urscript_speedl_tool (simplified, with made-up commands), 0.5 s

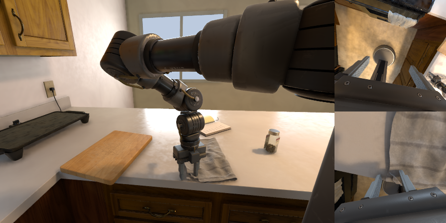R 75 416 502, 0 100 0, 94 0 34, 48. L -205 27 12, 0 100 0, 9 0 100, 110. Camera 432, -1 31 95, 100 2 0

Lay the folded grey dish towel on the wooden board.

right: speedl(in_tool([0.000, 0.023, 0.004, 0.00, 0.01, 0.01]), a=5)
right: rq_move(218)
left: speedl(in_tool([0.000, 0.000, 0.000, 0.00, 0.00, 0.00]), a=5)
left: rq_move(0)
